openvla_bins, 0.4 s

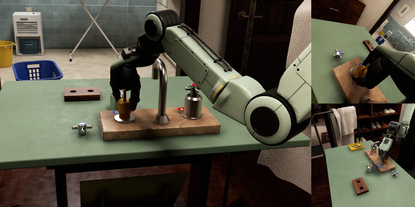R -85 -7 1013, -3 92 38, -64 -31 70, 29, tips 20 23 148, 20 90 150, 8 52 83, -13 49 74. Base. Camera 1278, 4 -92 -39

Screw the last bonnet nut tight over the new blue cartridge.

128 127 128 132 46 95 50 127 136 128 128 127 128 128 128 131 128 128 130 128 128 128
